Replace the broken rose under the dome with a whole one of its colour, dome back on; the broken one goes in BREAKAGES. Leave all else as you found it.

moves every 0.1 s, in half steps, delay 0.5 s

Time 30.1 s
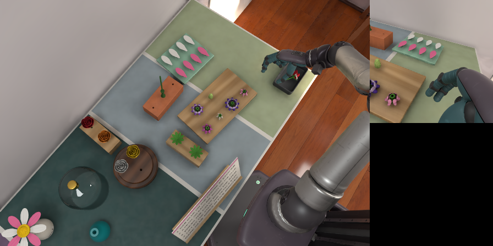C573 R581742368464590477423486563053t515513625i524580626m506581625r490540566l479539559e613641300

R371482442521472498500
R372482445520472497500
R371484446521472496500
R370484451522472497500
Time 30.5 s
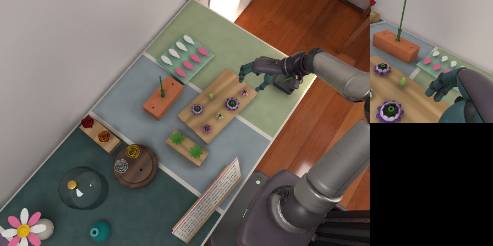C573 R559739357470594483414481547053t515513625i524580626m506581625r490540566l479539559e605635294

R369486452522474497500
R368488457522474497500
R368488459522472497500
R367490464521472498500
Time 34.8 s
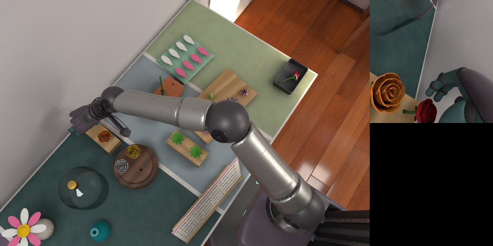C573 R420744325475591534419500441053t515513625i524580626m506581625r490540566l479539559e529659297

Rt500505500i500494500m500495500
Rt500505500i500494500m500495500
Rt500505500i500494500m500495500
Rt500500499i500494500m501500500
Rt500503499i499498499m500499499
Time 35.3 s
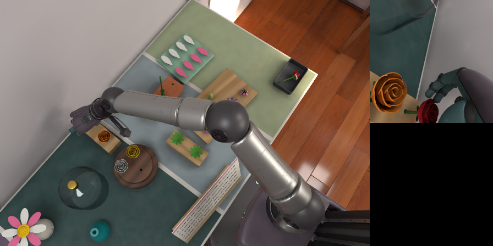C573 R420744325475591534419500441044t515517625i524576626m506576625r490540566l479539559e529659297

Rt500504499r500500499l500500499
Rm500499500r500500498
Ri500499500l500500498
hold
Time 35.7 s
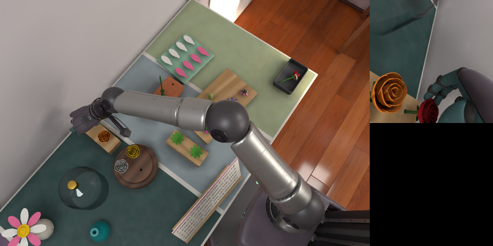C573 R420744325475591534419500441036t515520625i524570626m506572626r490540566l479539559e529659297

hold
R503484500
R503468500
R503452500
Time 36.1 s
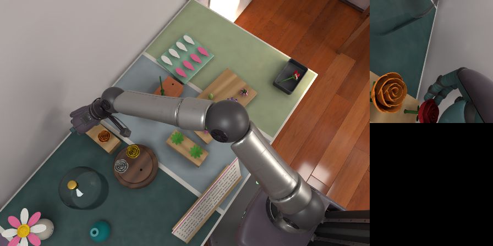C573 R420744325475591534419500441036t515520624i523570625m506573625r490540564l478539558e529659297

R503446500
R503452500
R503460500
R503476500
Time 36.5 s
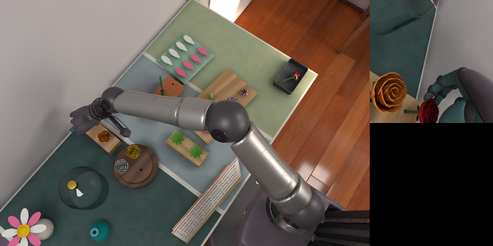C573 R420743325475591534419500441036t515520624i524571626m506573625r490540564l478539557e529658297

hold
hold
hold
R507478498500496500500
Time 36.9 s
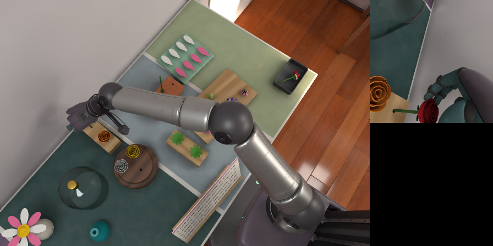C573 R420735325475590535419500441036t515520624i524571626m506573625r490540564l478539557e530655295

R512458494500494500500
R526432482502490501500
R540416470502488501500
R556408455502484501500
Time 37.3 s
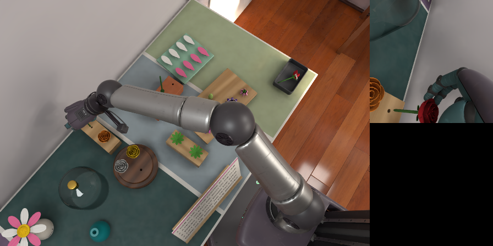C573 R420733325475591534419500441036t515520624i524571626m506573625r490540564l478539557e530655295

R570410442501484498500
R582420434501482498500e574428458
R588430428501482498500e579430451
R593442425503482500500
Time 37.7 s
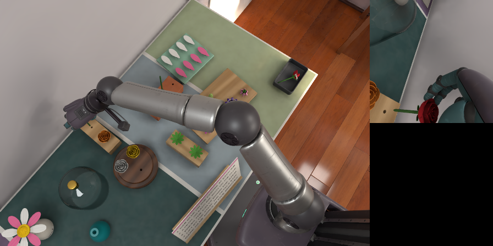C573 R423723322473590534422500437036t515520624i524571626m506573625r490540564l478539557e535649293

R597454420503484500500
R599472417501484498500
R600490415501484498500
R597520420501482498500
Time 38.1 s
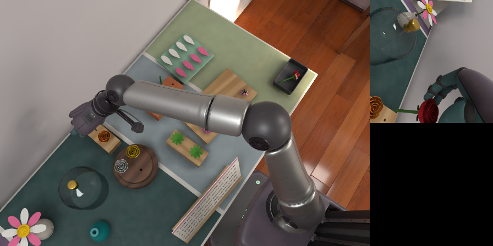C573 R436709311470590532429501430036t515520624i524571626m506573625r490540564l478539557e548636286

R588548428501480498500
R567582447501480498500
R545606466500482500500
R527614480500484500500
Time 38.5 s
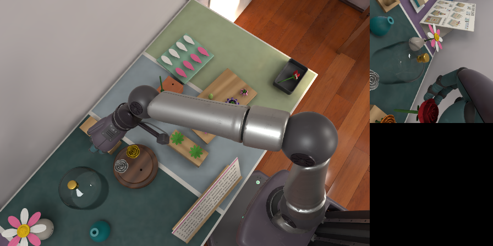C573 R452703297467589530436502423036t515520624i524571626m506573625r490540564l478539557e563627276

R517606490502486501500
R509582494502490501500
R507558498
R504532498500498500500
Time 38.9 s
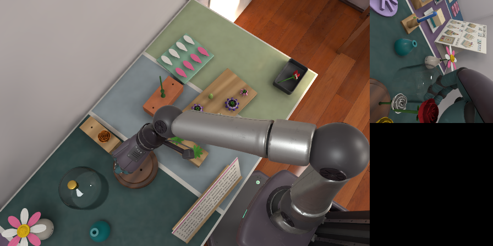C573 R464715286464589527446504416036t515520624i524571626m506573625r490540564l478539557e569625274

hold
hold
hold
hold
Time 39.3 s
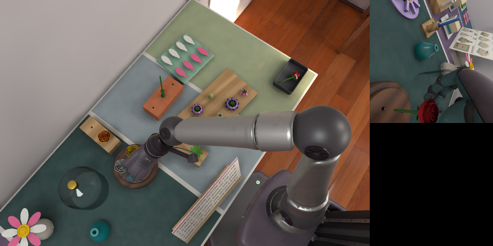C573 R466731285462589525451504413036t515520624i524571626m506573625r490540564l478539557e565629283

R503508500
R503518500
R503524500
R503526500
R503532500
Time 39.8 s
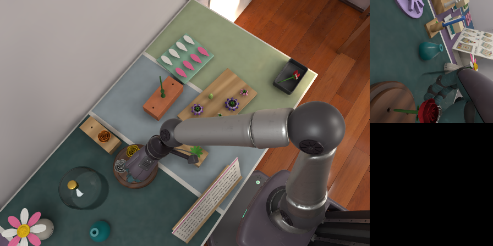C573 R466733285462589525452504413036t515520624i524571626m506573625r490540564l478539557e564629284

R503538500
R502536501e486516522
R504528501
R503516500
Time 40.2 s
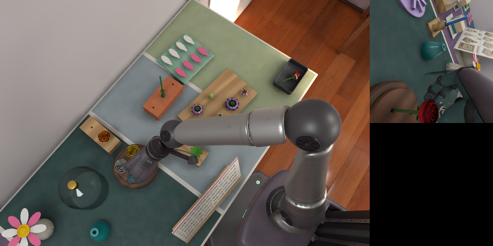C573 R466737285462589525452504413036t515520624i524571626m506573625r490540564l478539557e563631287

hold
hold
hold
Rt500502500
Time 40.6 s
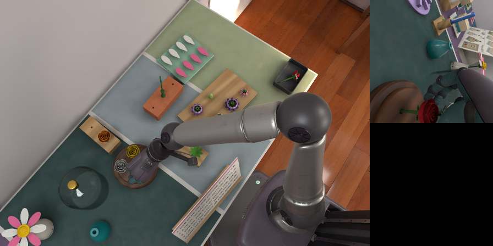C573 R466743285462589525452504413036t515520624i524571626m506573625r490540564l478539557e561634291

R503496500t500501500i500499500m500499500
Rt500499500i500501500m500501500
R503492500t500497500i500504500m500504500
R503478500t500495500i500506500m500506500
R502460501t500492500i500511500m500509500r500500501l500500501
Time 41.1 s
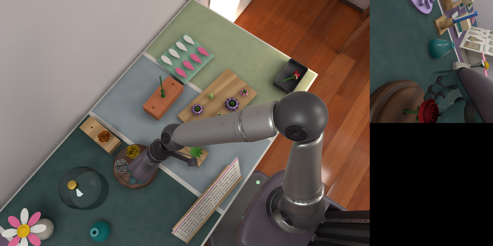C573 R466744285462589525452504413036t515520624i524571626m506573625r490540564l478539557e560634292

R503444500m500506500r500500502l500500502
R500434500500502500500i500505500
R489426494497508498500l501500501
R474424491492514494500
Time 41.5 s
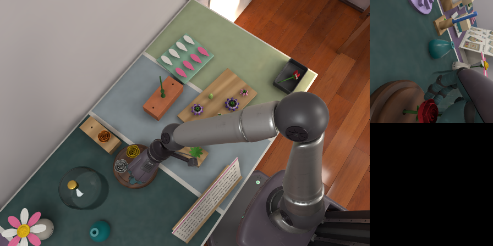C573 R466742285462589525452504413043t515517625i524574626m506576626r490540564l478539557e561634291

R460432487486524492500
R449442485483532490500
R440446480481536488500
R431448479482538487500
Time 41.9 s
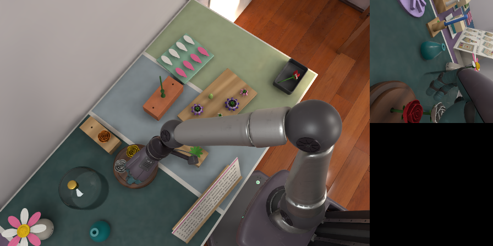C573 R466732285462589525450504413056t515511625i524582626m506582626r490540566l478539559e564629283

R419452475480538487500
R409458472480540487500
R407470471480540487500
R410478470480540487500
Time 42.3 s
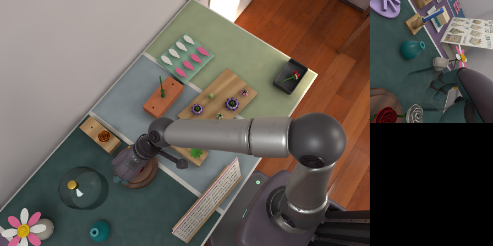C573 R458721282472593522437499423056t515511625i524582626m506582626r490540566l479539559e561628277

R414488471480538487500
R417494474481538488500
R422500477481536488500
R428504479483534490500
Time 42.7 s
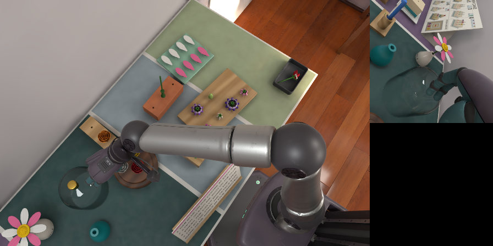C573 R443714277485598516420497440056t515511625i524582626m506582626r490540566l479539559e551630273

R445504484486526492500
R461504489492518494500
R480500493
hold
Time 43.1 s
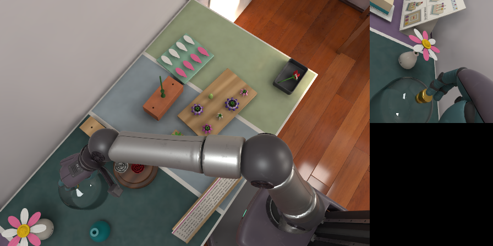C573 R428713272495600506409498460056t515511625i524582626m506582626r490540566l479539559e538636269

hold
hold
R503510502t500505500i500495500m500495500
R503522502
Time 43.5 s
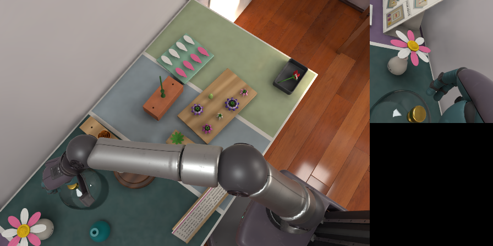C573 R420714270500600500404501471056t515511625i524582626m506582626r490540566l479539559e530641266

R503538502t500505500i500495500m500495500
R502544501t500504500i500494500m500494500
R503540500t500504500i500494500m500494500
R503528500t500504500i500494500m500494500
R503516500t500504500i500493500m500494500
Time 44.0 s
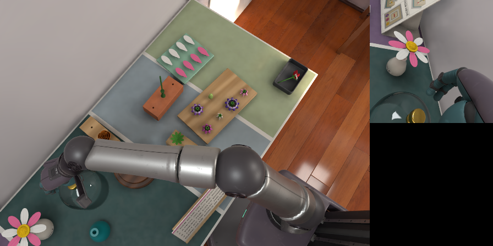C573 R419715269500600500404500472052t515513625i524580626m506580626r490540566l479539559e529641267

Rt500505500i500493500m500494500
Rt500505500i500493500m500494500
R504498501t500505500i500493500m500494500
Rt500505500i500493500m500494500
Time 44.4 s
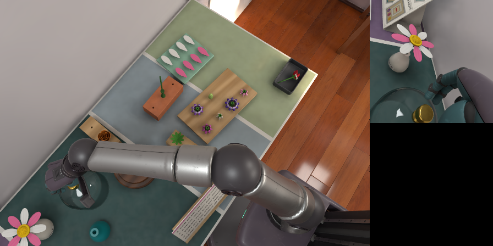C573 R419722270500600500404501472039t515518625i524573626m506573626r490540566l479539559e528643268

Rt500505500i499499500m500494500
Rt500506499i499495499m500498499
Rt501515496i498491497m500494497r500500498l500500498
Rt502519494i498489496m499492495r500500497
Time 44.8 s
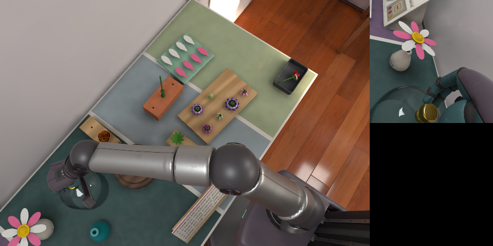C573 R419724270500600500404500472026t515524625i524565626m506565626r490540566l479539559e528643268

Rl501500497
Rt502520494i498488496m499491496r500500497
Rm500491497r500500497l501501498
R503488500l500500498
R503474500t502521494i498487496r500500497l500500498
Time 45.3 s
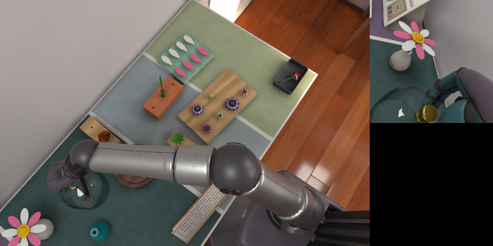C573 R419724270500600500404500472021t515526624i524562626m506562625r490540563l479539557e528643268

R504450501
R508426503t502523493m499489495r499501497l500501498
R512400504t502526492i498486495m499488495l500501498
R517380508i497485495e528474483
R529370514r500501499l500501499
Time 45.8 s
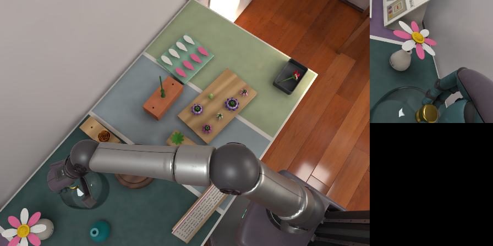C573 R419724270500600500404501472020t515526624i524561626m506562626r491540561l479540555e528643268

R546372522t503526491r500501499l500501499
R568384533
R589404544
R606432551r500501499
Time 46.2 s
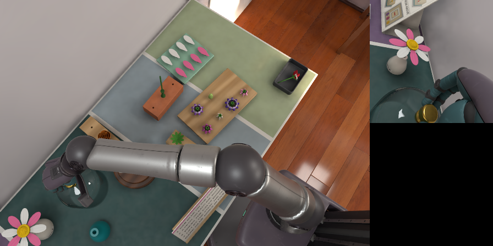C573 R420711270500600500404500472020t514526624i525561626m506561626r490541558l479541552e532639266

R620462557
R620488557
R615506556
R597514547
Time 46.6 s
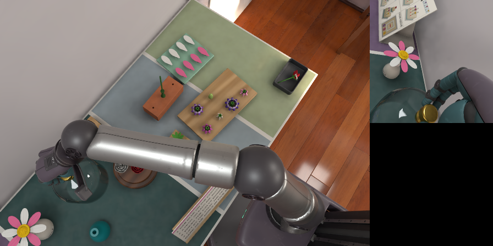C573 R428690274500600500404500472020t514527624i524561626m505561626r490542557l478541551e542632265

R574516535
R546510522
R524504511
hold
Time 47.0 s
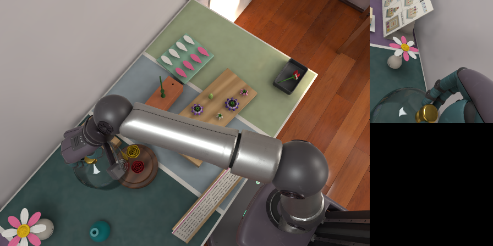C573 R448684284500600500404500472020t514527624i524561626m505561626r490542556l478542551e558625264

hold
hold
R501514498499500502500
R500534497498500503500
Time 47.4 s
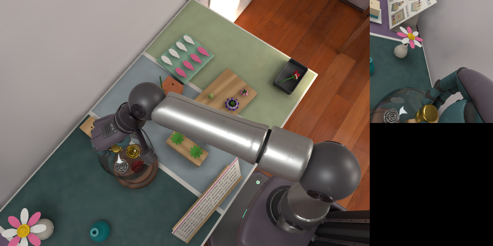C573 R460687290500600500404500472020t514527624i524561626m505561626r490542556l478542551e565623263

R501560498
R503576500
R503586500499500502500
R504586501
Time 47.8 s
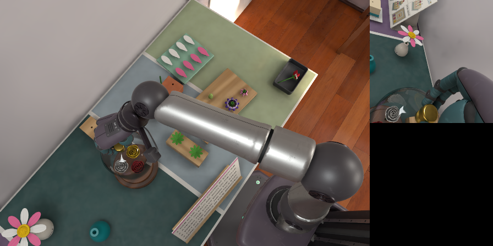C573 R460687290500600500404500472020t514527624i524561626m505561626r490542556l478542551e565623263

R503574500
R504558501
R503542500
R504532501
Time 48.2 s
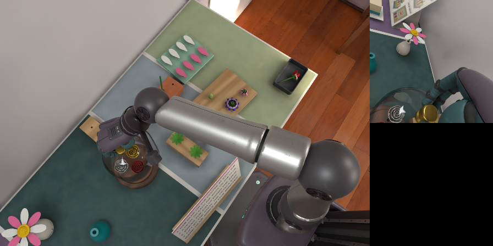C573 R460698289499600499404499472020t514527624i524561626m505561626r490542556l478542551e563624265

R503526500
R503522500
R503514500
hold
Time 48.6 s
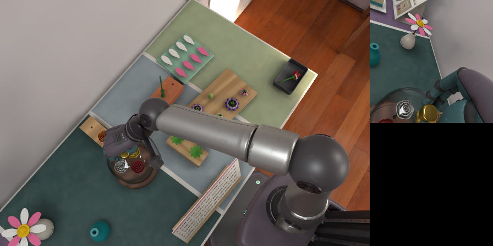C573 R460711289499600499404498472020t514527624i524561626m505561626r490542556l478542551e560625268

hold
hold
Rt502513497i499492498m500494498
Rt500499500i500499500m500499500
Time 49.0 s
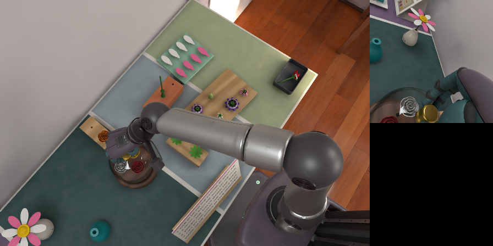C573 R460716289498600499404498472020t514527624i524561626m505561626r490542556l478542551e559626269

Rt500498500i500502500m500502500
R503494500t500496500i499504500m500504500
R504480501t500492499i500513499m500512499r500499502l500499501
R503460500t501480499i499524498m500523499r500497503l500499504
R504438501t501475500i500527499m500528499r500498506l500499503
R509420502t501483500i500520499r500499504l501499506
